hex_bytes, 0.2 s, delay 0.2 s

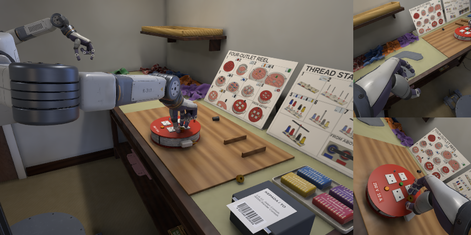R 17 352 746, 7 99 12, 49 -14 86, 26, tips 15 26 124, 24 67 125, 6 68 125, -10 40 66, -22 39 59. L -481 195 1263, 10 93 -36, -95 -2 -32, 27, tips 15 -14 124, 21 -77 125, 6 -34 76, -9 -32 67, -20 -34 61. Base. Camera 1225, 0 39 92, 100 0 0

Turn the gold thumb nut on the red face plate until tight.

7F67F88057EA84665FB9C800800800800800800800800800800800800800800800800800800800800800B84800800800800800800800800800800800800800800800800800800
